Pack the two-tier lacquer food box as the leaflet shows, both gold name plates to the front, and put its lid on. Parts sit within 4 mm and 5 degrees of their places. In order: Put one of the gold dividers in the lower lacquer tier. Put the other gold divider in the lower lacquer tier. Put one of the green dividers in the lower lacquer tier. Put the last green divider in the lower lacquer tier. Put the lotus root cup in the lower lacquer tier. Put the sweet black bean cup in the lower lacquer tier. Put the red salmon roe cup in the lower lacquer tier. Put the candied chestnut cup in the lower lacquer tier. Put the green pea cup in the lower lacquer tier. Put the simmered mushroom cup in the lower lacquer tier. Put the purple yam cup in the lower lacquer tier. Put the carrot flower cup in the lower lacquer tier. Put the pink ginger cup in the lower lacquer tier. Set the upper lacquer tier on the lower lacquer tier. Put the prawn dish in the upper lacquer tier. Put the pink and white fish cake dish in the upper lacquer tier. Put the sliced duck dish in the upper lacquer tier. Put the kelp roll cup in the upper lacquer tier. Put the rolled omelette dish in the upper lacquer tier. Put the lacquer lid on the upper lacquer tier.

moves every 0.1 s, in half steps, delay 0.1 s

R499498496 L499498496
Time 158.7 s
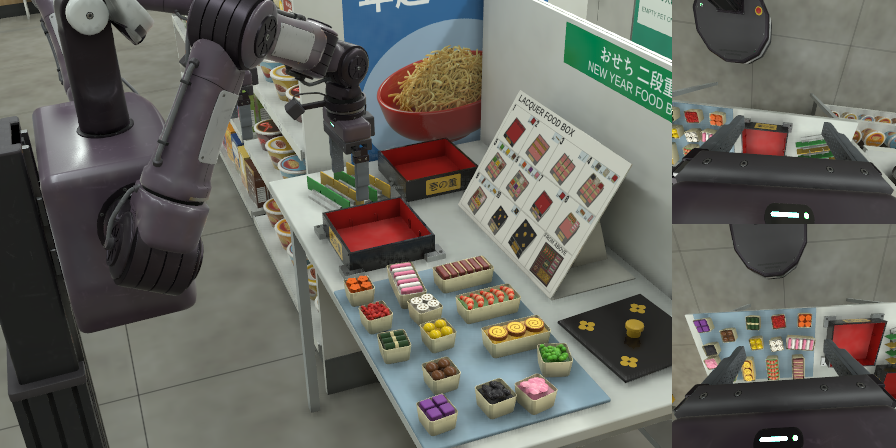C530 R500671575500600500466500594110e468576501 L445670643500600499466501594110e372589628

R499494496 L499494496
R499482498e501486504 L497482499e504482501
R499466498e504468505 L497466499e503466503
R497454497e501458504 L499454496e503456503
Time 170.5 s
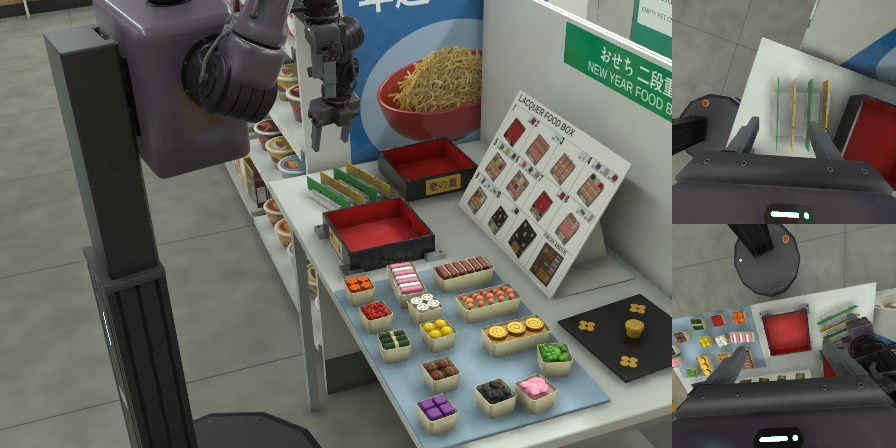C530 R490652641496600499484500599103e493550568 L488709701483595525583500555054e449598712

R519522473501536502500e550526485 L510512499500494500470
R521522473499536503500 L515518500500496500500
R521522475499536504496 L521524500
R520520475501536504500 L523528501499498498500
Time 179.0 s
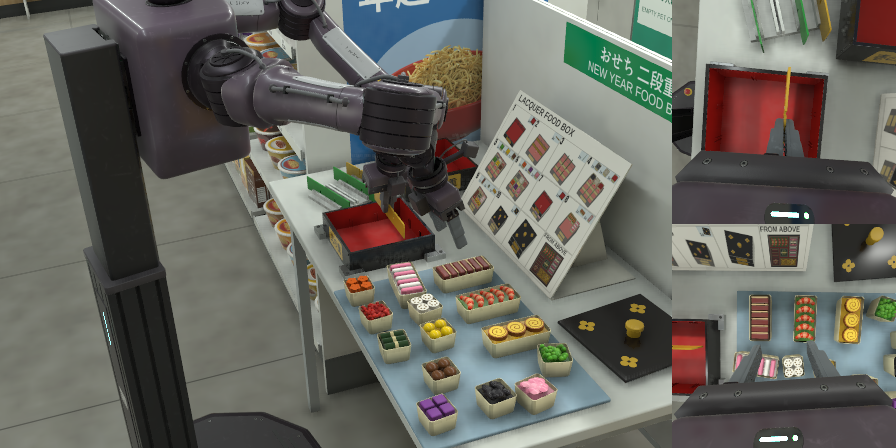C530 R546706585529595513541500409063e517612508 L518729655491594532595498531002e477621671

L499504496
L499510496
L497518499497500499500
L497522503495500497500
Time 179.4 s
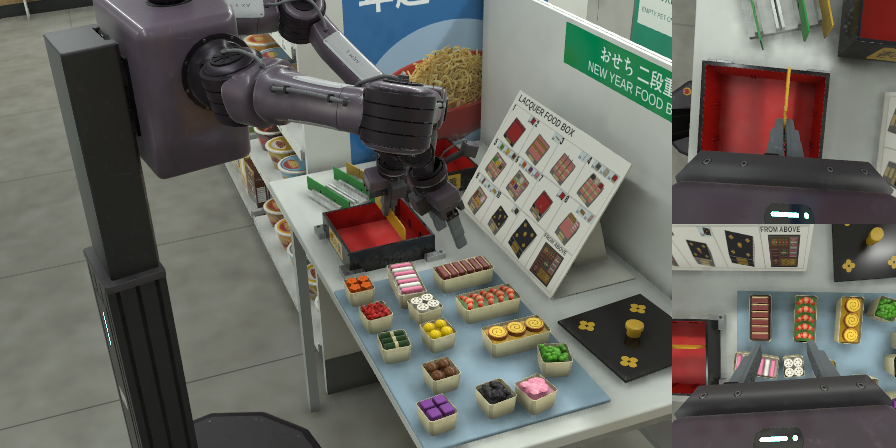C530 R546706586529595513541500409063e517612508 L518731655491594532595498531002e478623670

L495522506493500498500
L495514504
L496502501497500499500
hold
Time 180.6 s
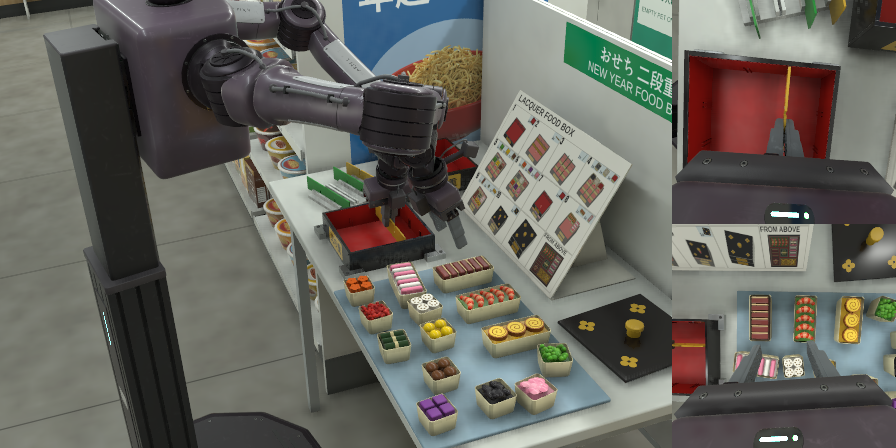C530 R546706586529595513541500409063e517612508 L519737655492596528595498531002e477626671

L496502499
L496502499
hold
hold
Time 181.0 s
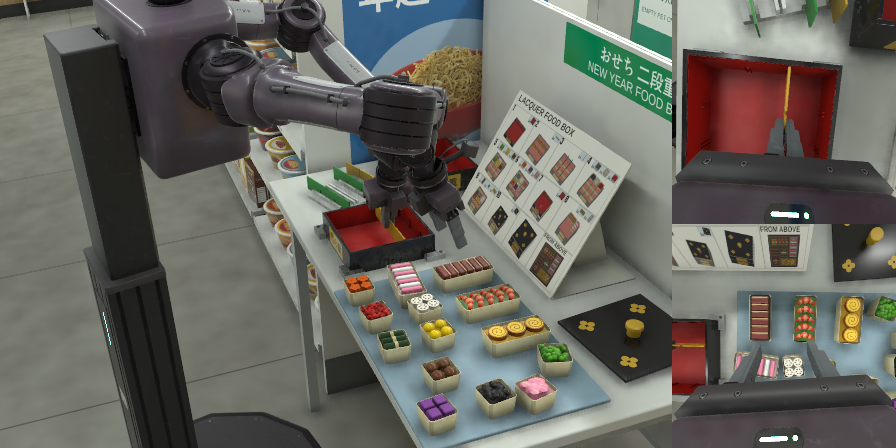C530 R546706586529595513541500409063e517612508 L518738655492596528595498531002e477627671

hold
L496504501
L497510503
L498512501
L498512501
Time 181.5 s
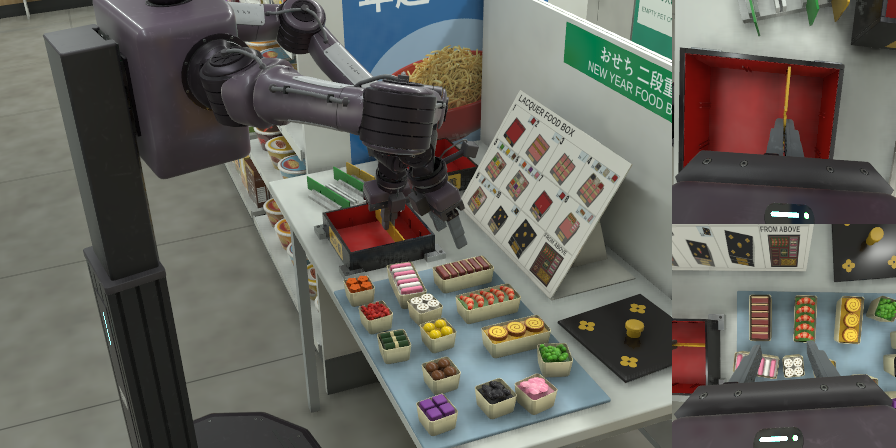C530 R546706586529595513541500409063e517612508 L518740655492596528595498531002e477628670

L496510501e496520499
L496508501e497522499
hold
hold
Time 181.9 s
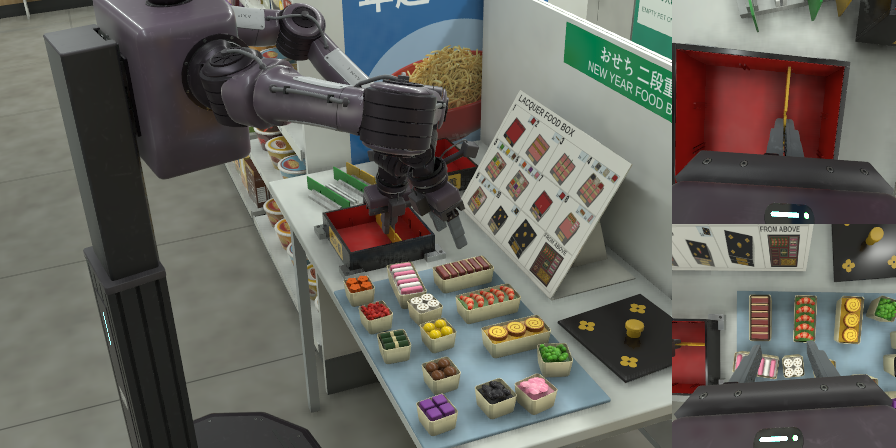C530 R546706586529595513541500409063e517612508 L518742655492596529595498531002e476631671

hold
R498498501 L498500501500500500522
hold
hold
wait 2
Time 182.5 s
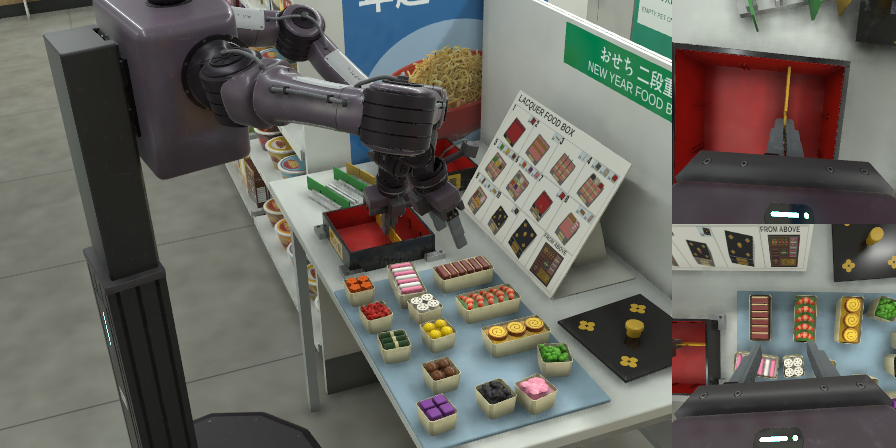C530 R546706586529595513541500409063e517612508 L518742655492596528595498531012e476631670

hold
L497486499
L497464497
L497440499
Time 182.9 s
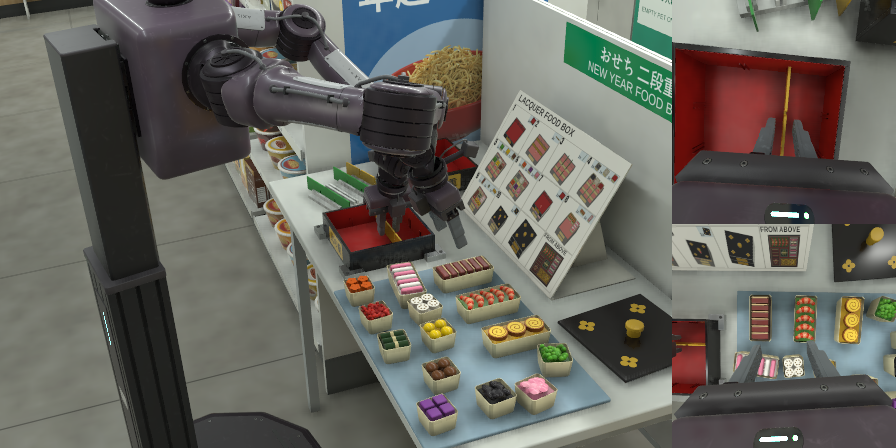C530 R546706586529595513541500409063e517612508 L519740655492596529595498531024e476629671

L497422505
L496426528
L490450564
L486470590500498500500
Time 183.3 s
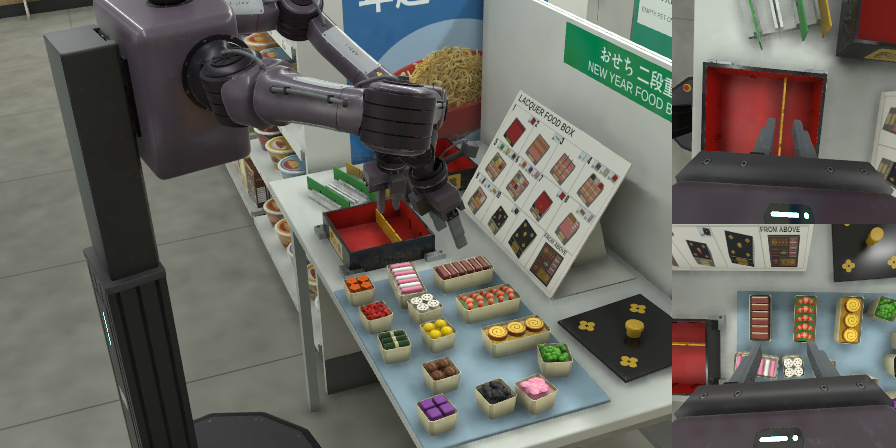C530 R546706586529595513541500409063e517612508 L518725659493596529595498531024e474619681

L485482601500496500500
L485488599500490500500e472482553
L484488597499480503500e476486545
L486486596499474503500
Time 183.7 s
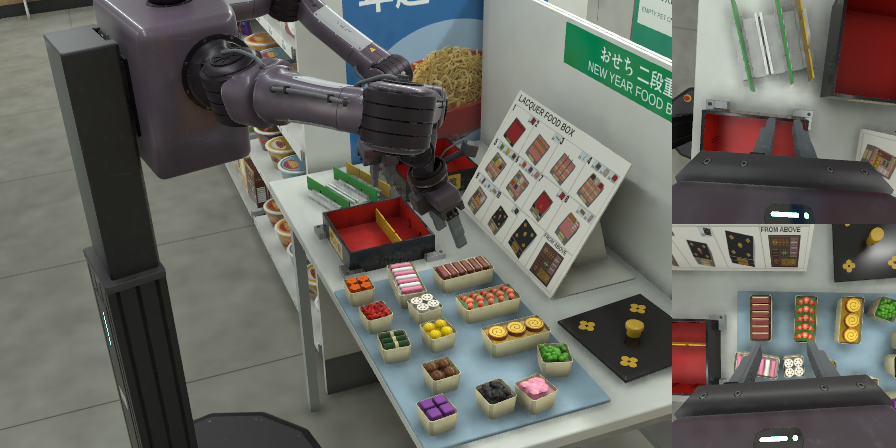C530 R546706586529595513541500409063e517612508 L515721681491596528593498537024e468615694

L486486596501474502500
L484486597500476500500
L483488595500478500500
L485490580500484500500
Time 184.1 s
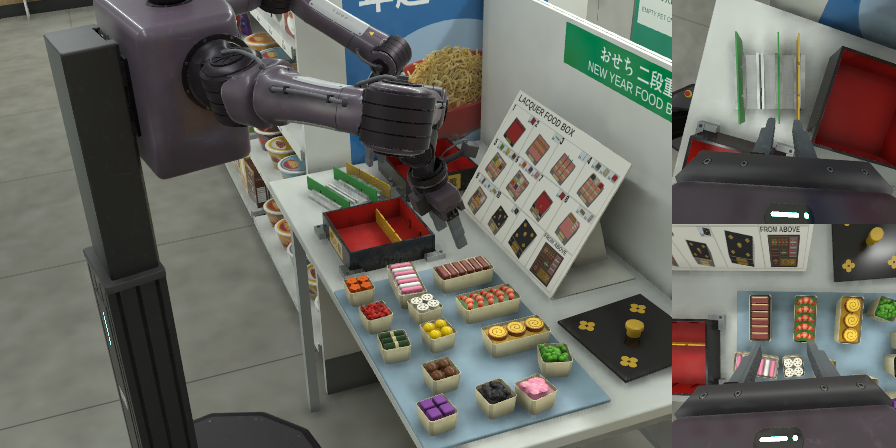C530 R546706586529595513541500409063e517612508 L513719702484596525584499554024e462614703

L491492557
L494494535
L496496514
hold
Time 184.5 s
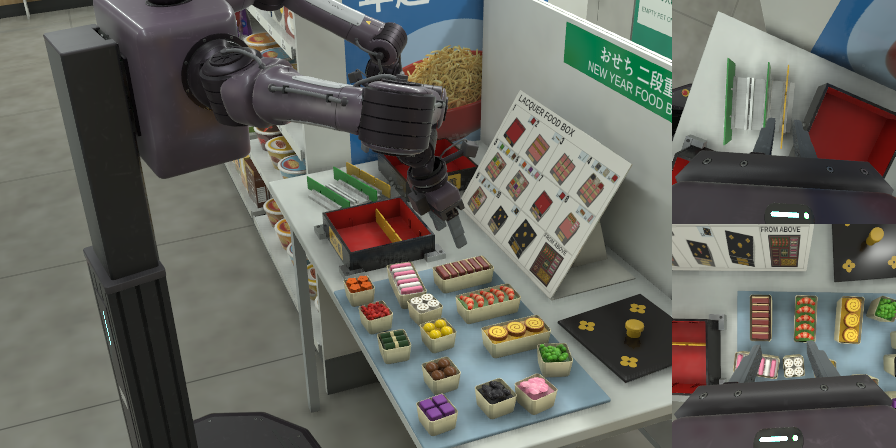C530 R546706586529595513541500409063e517612508 L511717713483596524581500558024e459614705

hold
hold
L493518504
L489540512
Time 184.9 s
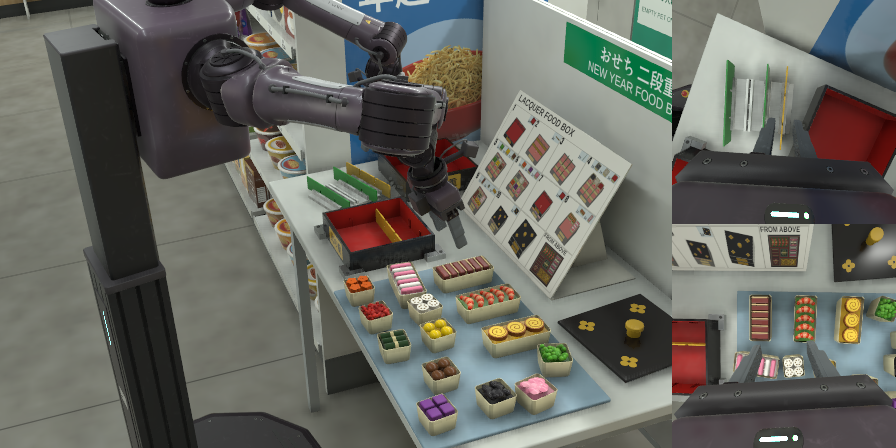C530 R546706586529595513541500409063e517612508 L511719714483596524581500558024e459615705

L486560517e512534490
L485572519500500500500
L486568517
L488558514
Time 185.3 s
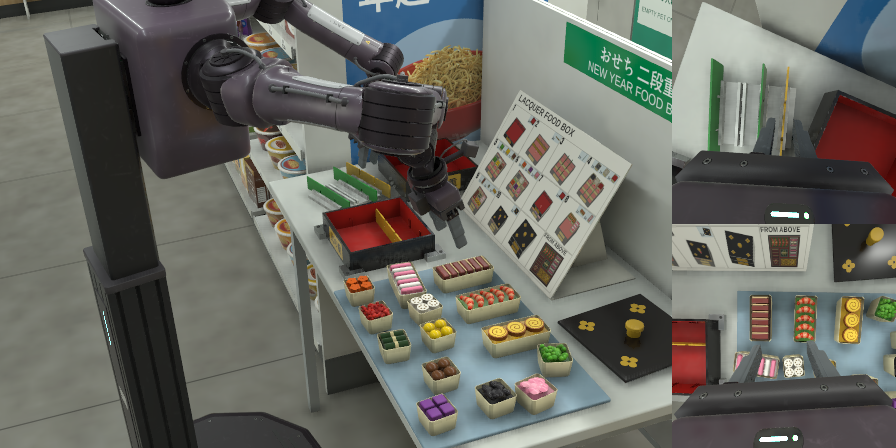C530 R546706586529595513541500409063e517612508 L508734717482595524581500558024e460623703

L489544512500500500500
L490530509e500536492
L493514504e497526497
L494504502
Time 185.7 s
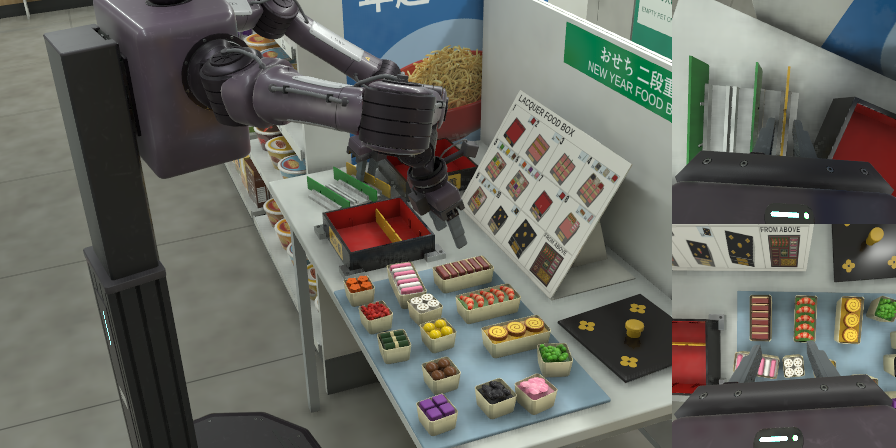C530 R546706586529595513541500409063e517612508 L507741719482595524581500559024e460630703

hold
L497498499500500500476
hold
hold
hold
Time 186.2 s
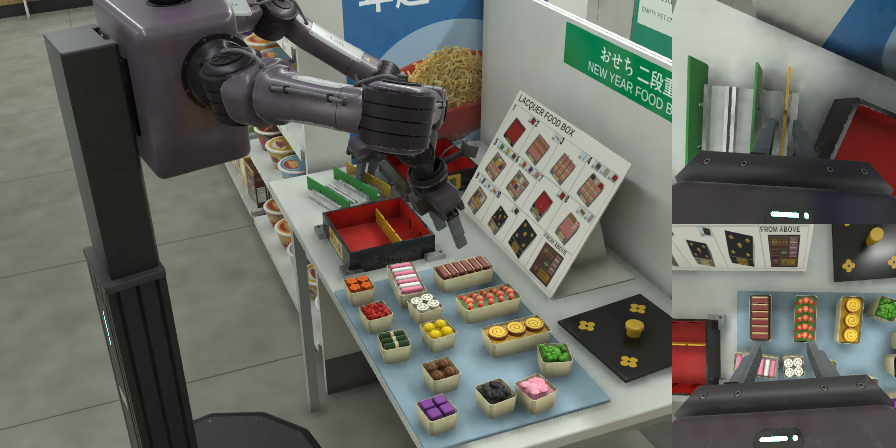C530 R546706586529595513541500409063e517612508 L507741719482595524581500558020e460630702

hold
hold
hold
hold
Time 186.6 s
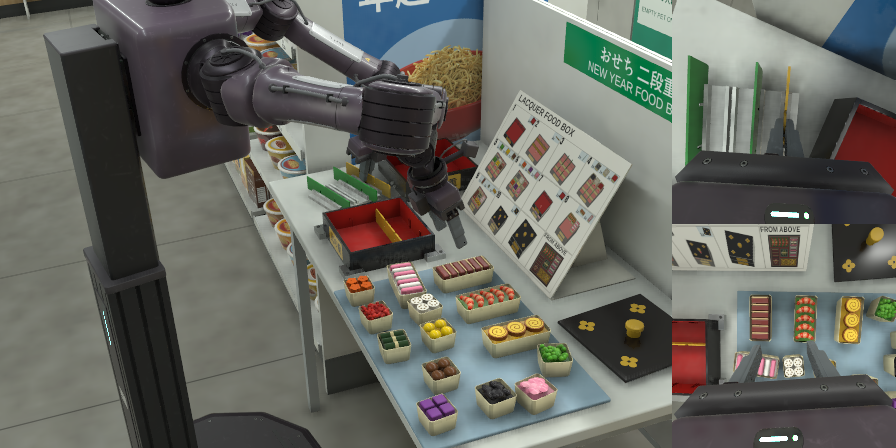C530 R546706586529595513541500409063e517612508 L507741719482595524581500558002e460630703

L496478501
L498454501
L497430497
L495420485500502500500
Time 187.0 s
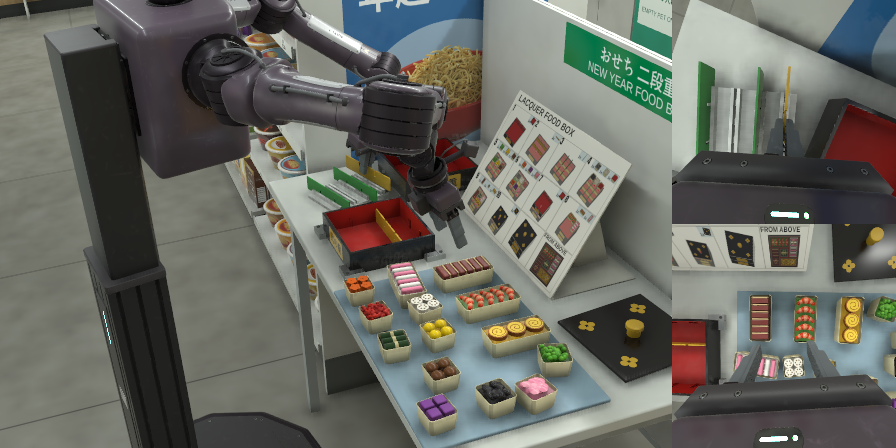C530 R546706586529595513541500409063e517612508 L507732719482595524581500558002e458624706

L494434454500506500500
L492460421500508500500
L493482404500512500500e517484482
L493494397500514500500
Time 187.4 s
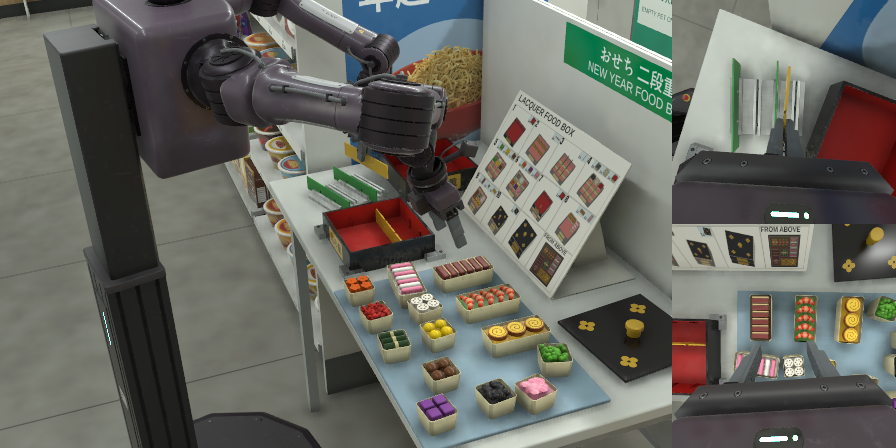C530 R546706586529595513541500409063e517612508 L506722704485595525585500553002e458617707

L493498397500512500500
L493500395500512500500e537494457
L491500396500514500500e543476443
L491498398500514500500e542482439
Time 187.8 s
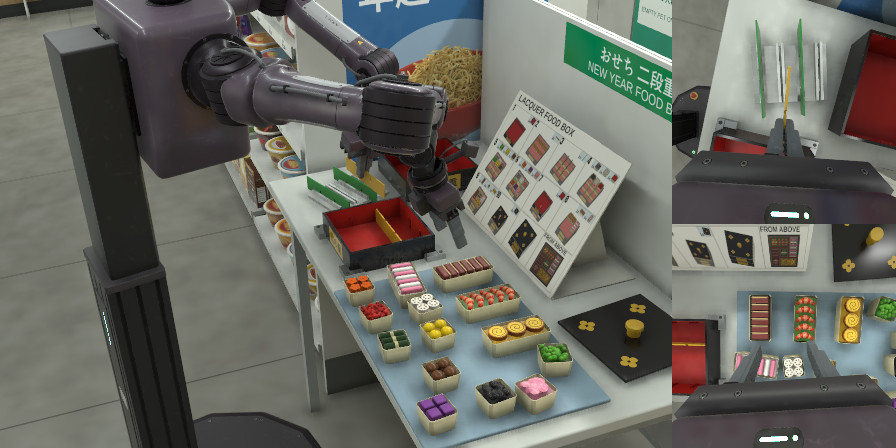C530 R546706586529595513541500409063e517612508 L505722680487595527590499544002e466614697

L491498398498514501500e536496441
L494500399498514501500e537492430
L493504404500512500500e534496429
L492508414500510500500e527510437
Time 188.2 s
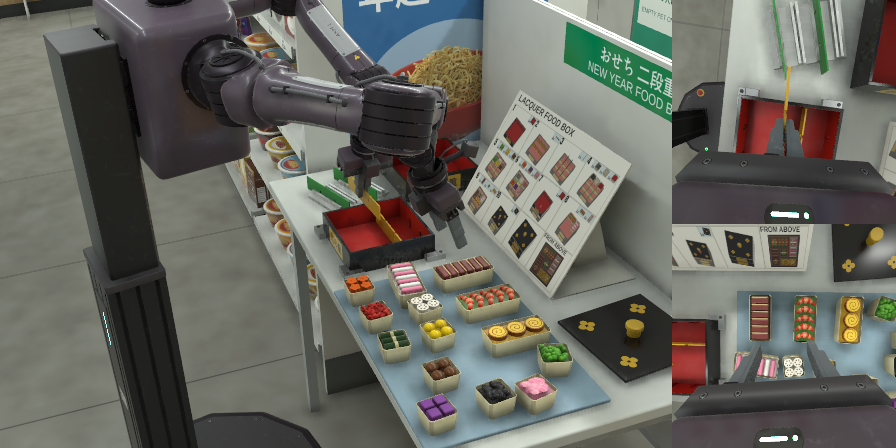C530 R546706586529595513541500409063e517612508 L504723658490595529594500534002e474612683

L494520445
L495532476
L498522494499502498500
hold
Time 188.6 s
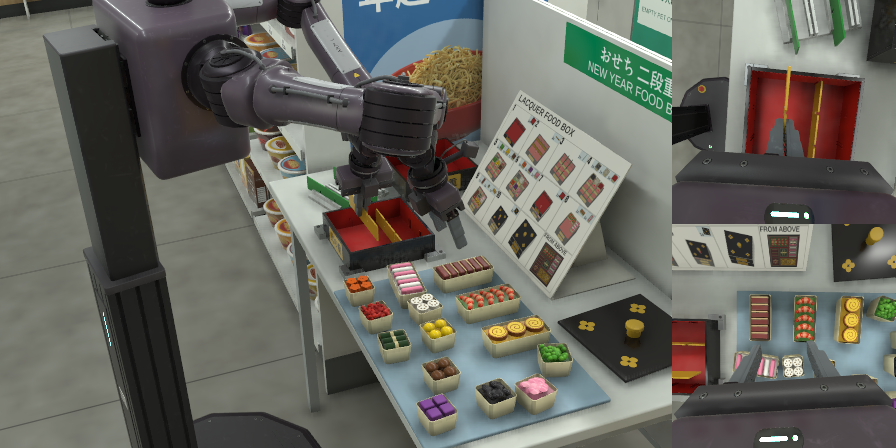C530 R546706586529595513541500409063e517612508 L504728650491595529595500532002e476617677

hold
hold
L496498501505500503500
L497500503508500504500
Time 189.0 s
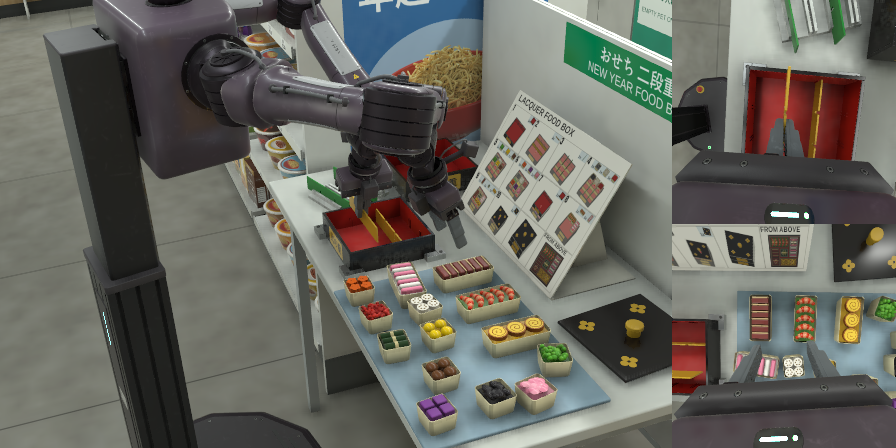C530 R546706586529595513541500409063e517612508 L504728650490595530595500531002e476617676

L497506503507500502500
L497510503
L497508499
L499504496
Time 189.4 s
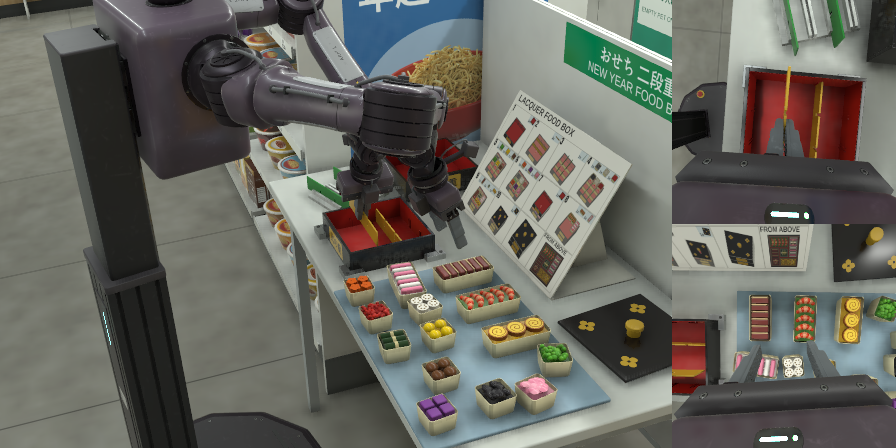C530 R546706586529595513541500409063e517612508 L504729650489594533595500531002e477618673

L499510496497500499500
L497518499
L497522503495500497500
L497522503492500496500
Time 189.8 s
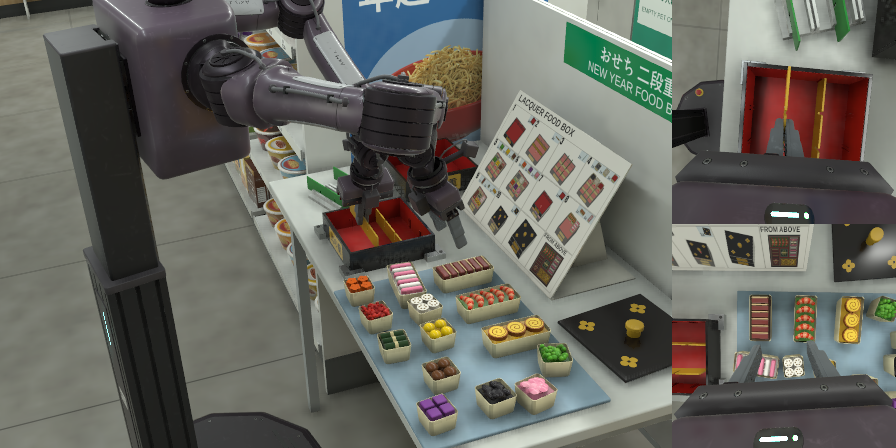C530 R546706586529595513541500409063e517612508 L504733650490595531595500531002e477621674

L496514501
hold
L498498501
hold
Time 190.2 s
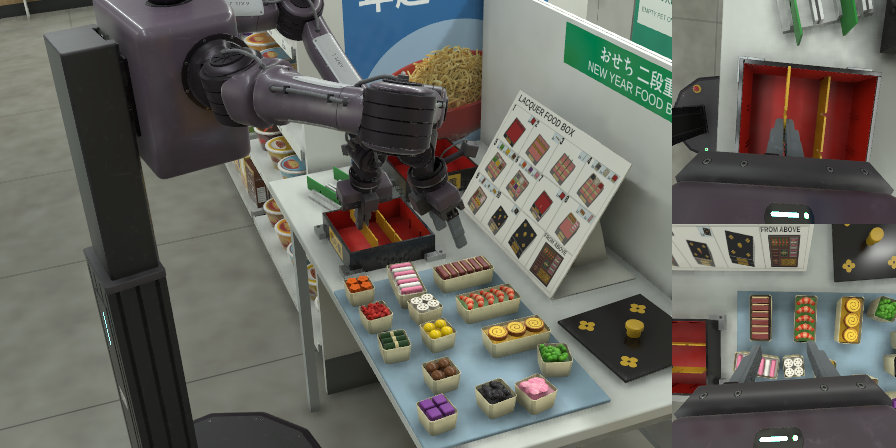C530 R546706586529595513541500409063e517612508 L504735650491595529595499531002e476622675

hold
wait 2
L499498503
hold
hold
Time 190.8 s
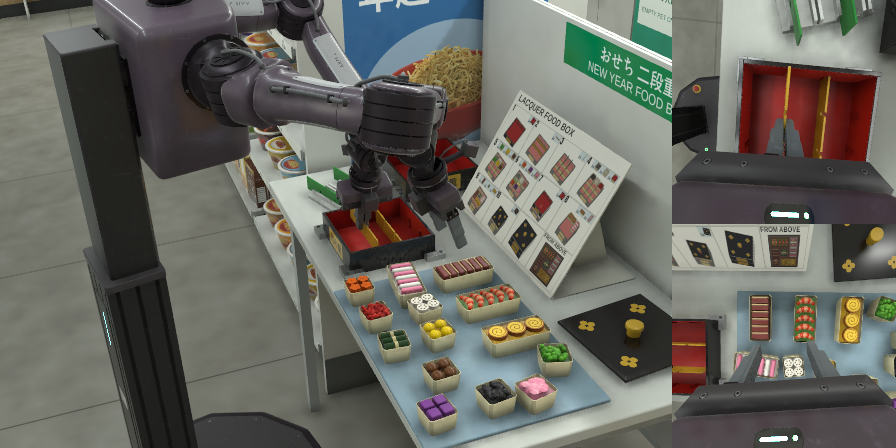C530 R546706586529595513541500409063e517612508 L504735650491595529595499531002e476622675

hold
L498506501
L497510499
L496508499
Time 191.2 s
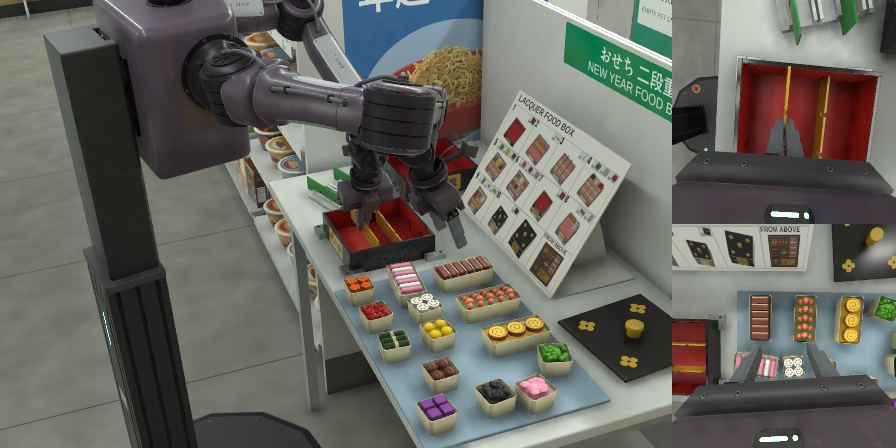C530 R546706586529595513541500409063e517612508 L504736650491595529595499532002e476622675

L496506499
L494506500
L494508500
L494510500
L496512499
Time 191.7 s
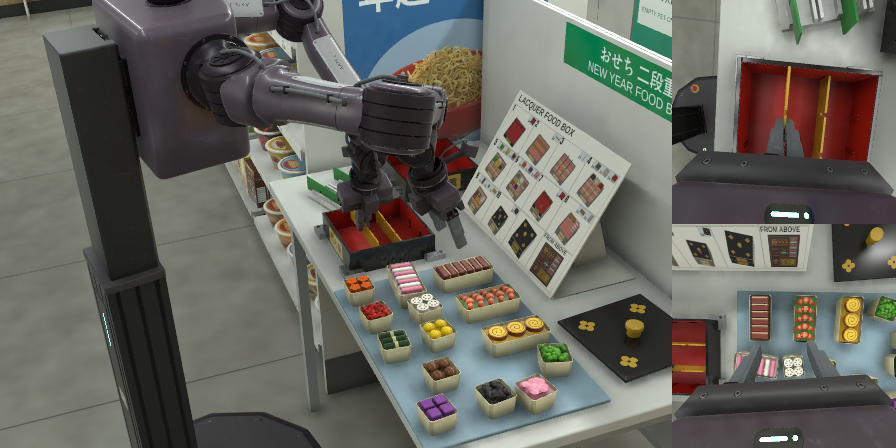C530 R546706586529595513541500409063e517612508 L504736650492595529595499532002e476623675

hold
hold
hold
L496504499
L496498499
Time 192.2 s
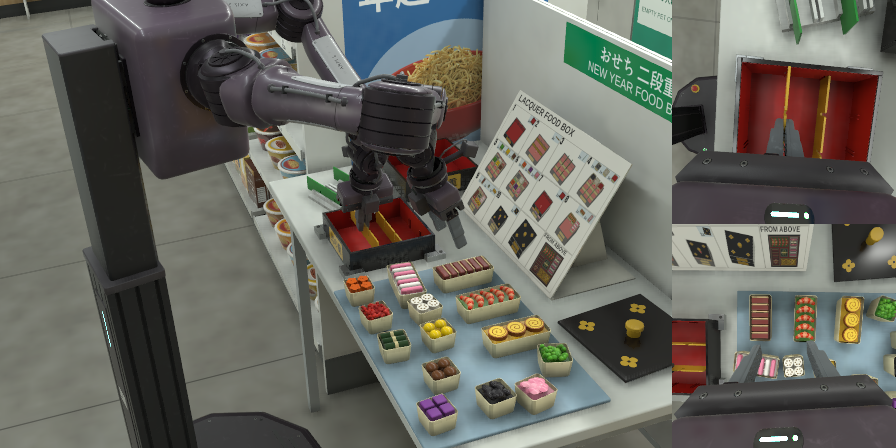C530 R546706586529595513541500409063e517612508 L504736650491595529595499532002e476623675

L496492499
L496490501
L496492501
hold
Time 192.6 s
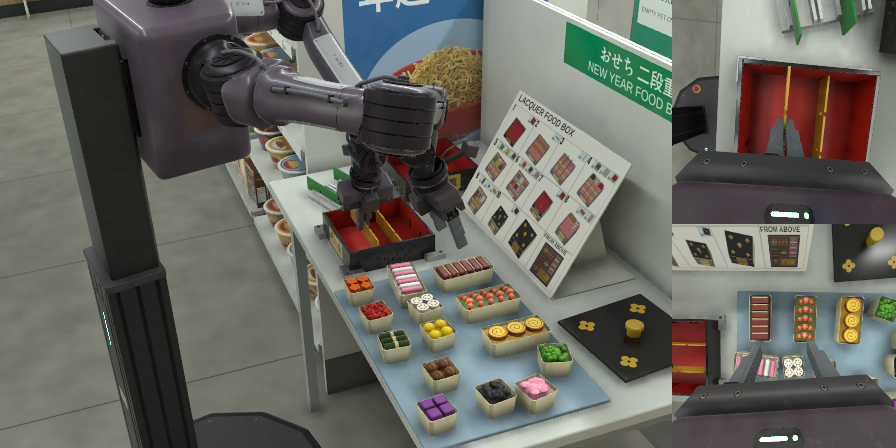C530 R546706586529595513541500409063e517612508 L504735650491595529595499531002e476622675

hold
hold
L498506501
L496512501
L496510501
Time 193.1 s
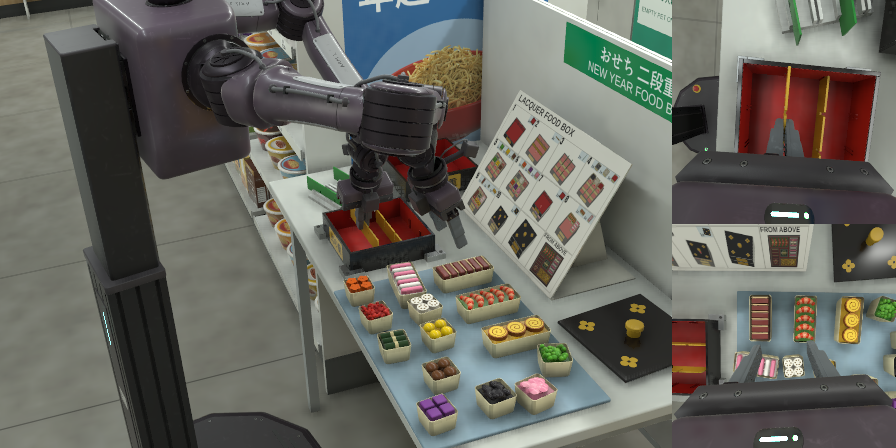C530 R546706586529595513541500409063e517612508 L504736650491595529595499532002e476623675

L498504501
L500502500
hold
L496502501
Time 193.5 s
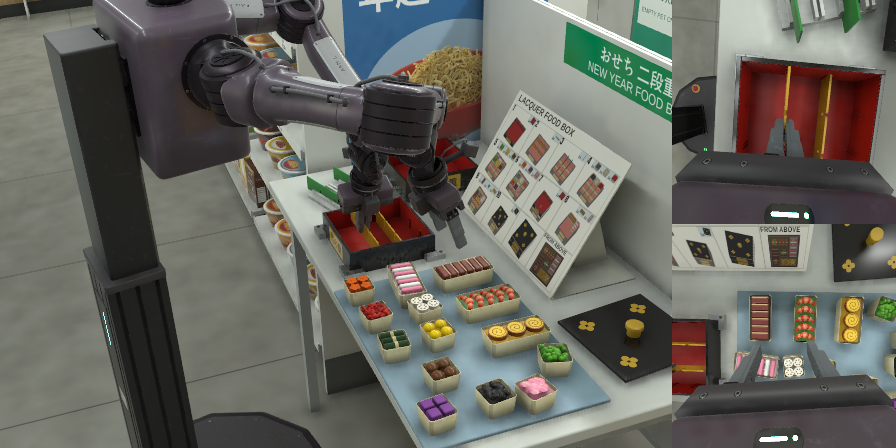C530 R546706586529595513541500409063e517612508 L504737650491595529595500532002e476623674

L494502500
L494504500
L498506501
hold
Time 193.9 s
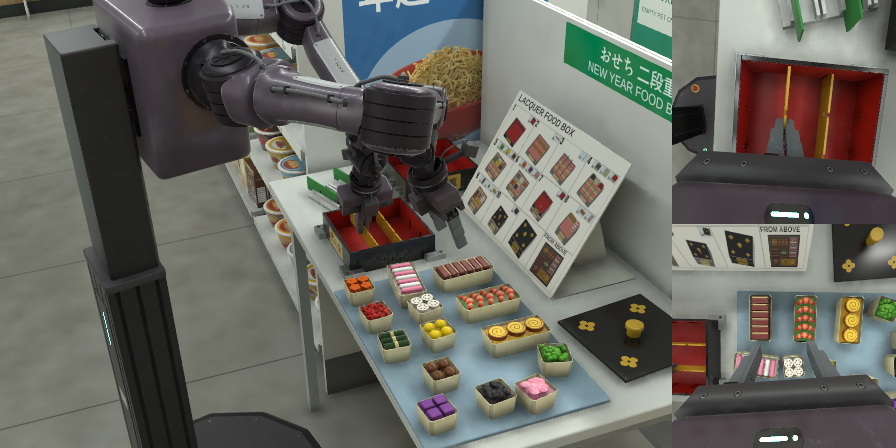C530 R546706586529595513541500409063e517612508 L504738650491595529595499532002e476624674

L498500501
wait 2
L498502501
L498506501
L496510501
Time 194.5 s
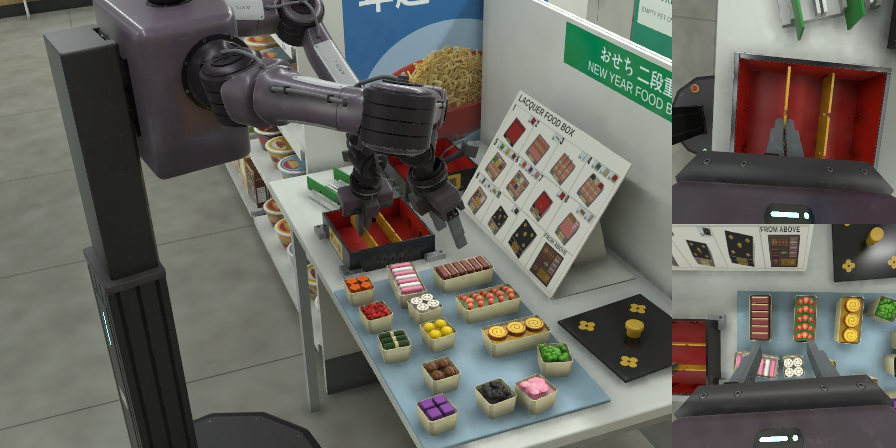C530 R546706586529595513541500409063e517612508 L504739650491595529595499531002e476625674

L496512501
L498510501e497518499
L498508501e496520501
hold
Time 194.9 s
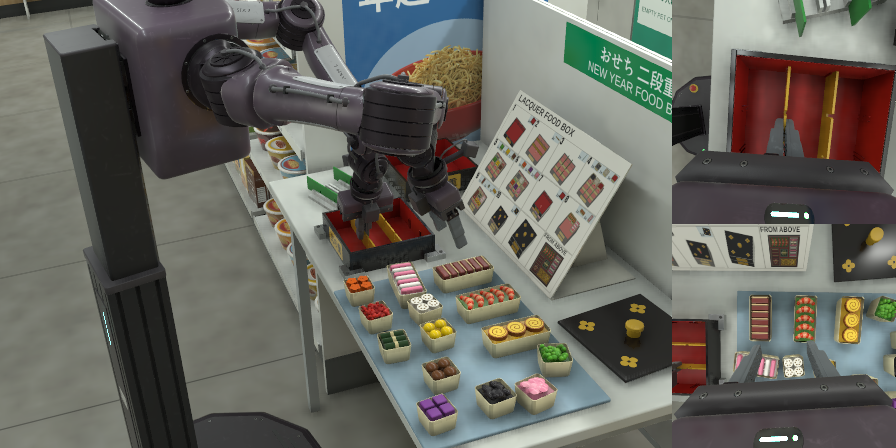C530 R546706586529595513541500409063e517612508 L504742650491595529595499531002e476628674

hold
hold
L499502503500500500522
hold
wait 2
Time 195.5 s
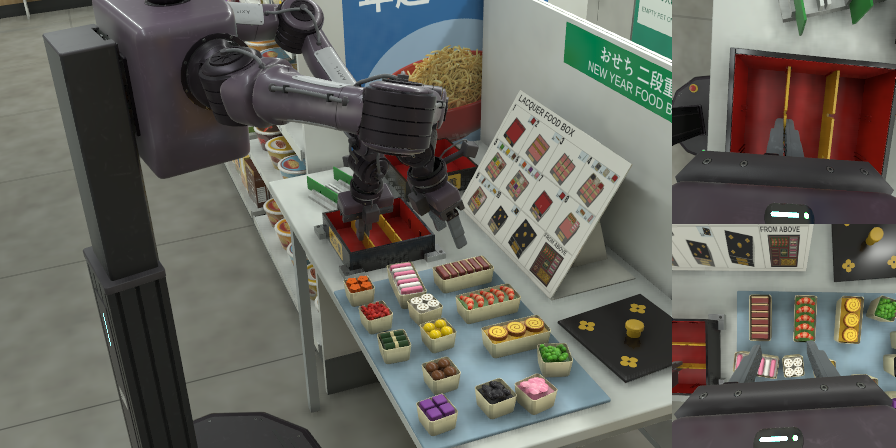C530 R546706586529595513541500409063e517612508 L504742650491595529595500531002e476628674

hold
hold
hold
hold
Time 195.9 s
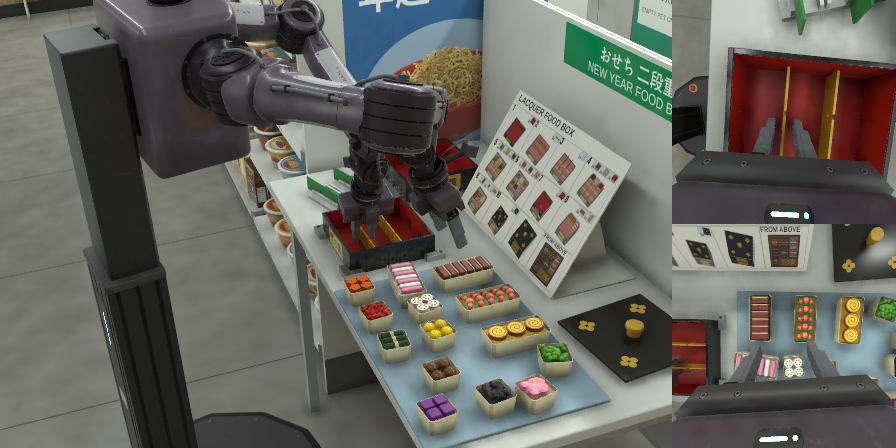C530 R546706586529595513541500409063e517612508 L504742650491595529595500531024e476629674

L497486499
L499464496
L497440499500496500500
L495418504498490501500e500446521
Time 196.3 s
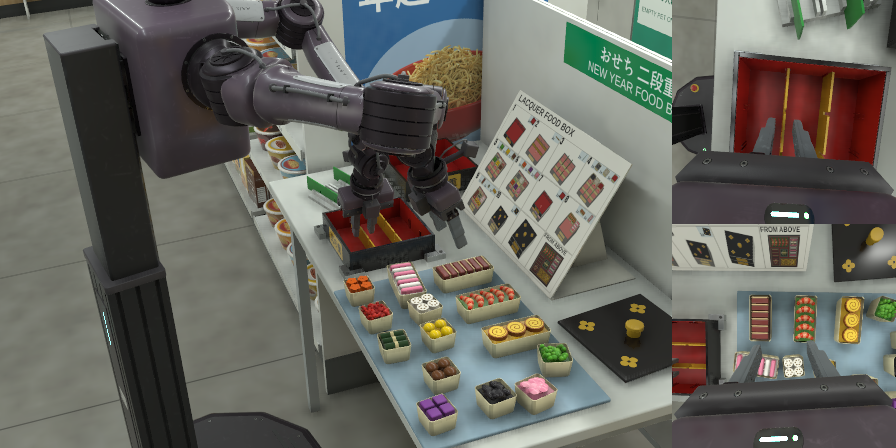C530 R546706586529595513541500409063e517612508 L504735649491595529595499532024e476624676

Re501502502 L487422525498486501500e493434531
Re501500502 L473448563500484500500e481448552
L465472588500484500500e469466568
L463482595498484501500
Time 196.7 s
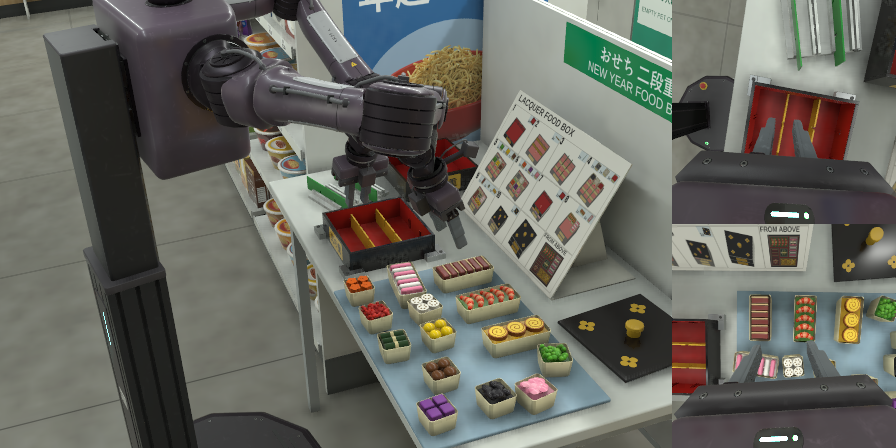C530 R546706586529595513541500409063e517612508 L500723661488595527590499543024e471612688

L461484598501482502500
L463484595501482502500
L463484591500484500500
L463486589500486500500e450480553
